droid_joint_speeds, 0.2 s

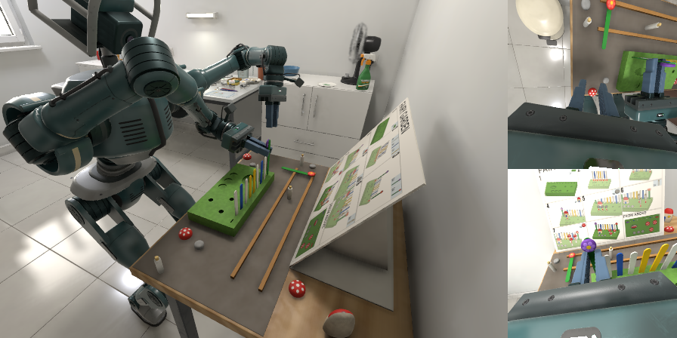R joints 122 -19 -116 107 -131 94 -49, 441 113 108, 97 0 -26, 1 -100 5, 11. L joints 133 69 -117 116 -64 81 -142, 396 261 131, 11 -26 -96, -14 -96 24, 24. Torso joints 235. Base. Camera 671 -448 432, -37 76 -54, 90 44 0

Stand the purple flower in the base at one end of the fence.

[-0.06, 0.01, -0.01, 0.02, -0.05, 0.04, 0.01, 1.00, 0.01, 0.00, 0.00, 0.00, 0.01, 0.01, 0.00, 0.78, -0.003, 0.000, 0.000, 0.00]
